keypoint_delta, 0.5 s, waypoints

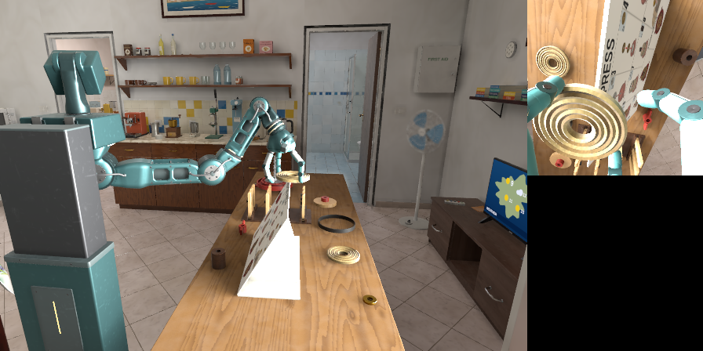R 58 315 1076, 2 100 2, -90 1 43, 104, tips 0 -72 152, 33 19 151, -61 35 151. Base. Camera 635, 0 28 96, 100 0 0

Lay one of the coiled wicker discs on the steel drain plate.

R454512635506498531495500472t500508501i517510501m511492501 B500500500
